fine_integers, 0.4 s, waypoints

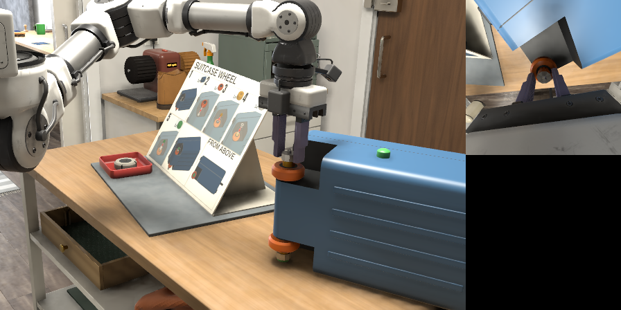R 673 -137 213, 0 0 -100, 11 -99 0, 34. Camera 17 -795 519, 59 74 -32, 78 -62 2
67345,-13681,21264,31342,1747,-7,3363

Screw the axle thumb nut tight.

67357,-13697,21297,31347,1681,-4,0
